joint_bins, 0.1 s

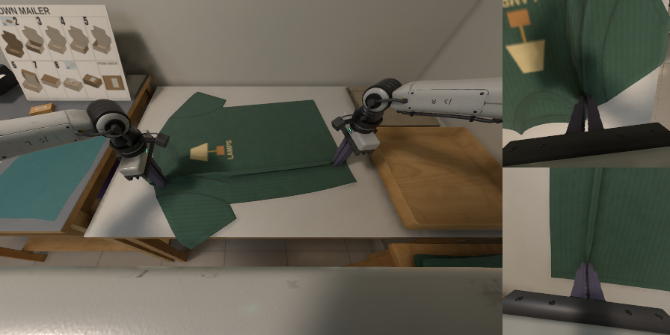R joints 96 43 -123 84 -81 62 -61, 512 -298 795, 1 0 -100, 99 13 1, 3. L joints 78 58 -97 104 -101 75 -34, 433 291 794, 0 0 -100, -99 -14 0, 7. Torso joints 352. Base. Head 0 56. Camera 140 0 1309, 56 0 -83, 0 -100 0

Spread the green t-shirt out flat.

129 128 128 128 128 129 128 1 129 128 129 128 129 129 128 13 128 128 128 128 128 128
